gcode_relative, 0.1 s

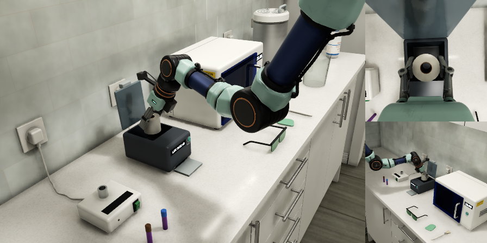R 582 104 134, 48 22 -85, 42 -91 0, 52. Base. Camera -365 502 649, 78 -43 -46, -50 -86 -5

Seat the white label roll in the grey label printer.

G91 G1 X1.5 Y0.0 Z-14.1 A0.0 B0.0 C0.0 S50.0
